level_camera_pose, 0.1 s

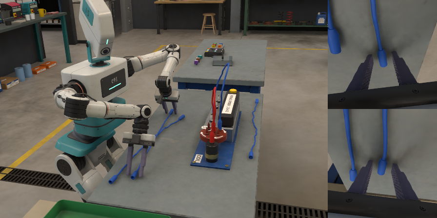R -151 810 1265, -15 86 -48, 96 0 -29, 44. L 13 810 1910, 15 86 48, -96 0 29, 44. Base. Camera 826, -1 38 92, 100 4 0
R462702566485586452596500471044 L503702727515586548404500529044 B500500500

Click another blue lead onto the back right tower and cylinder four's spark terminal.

R462702566485587452596500471004 L503702728515587548404500529004
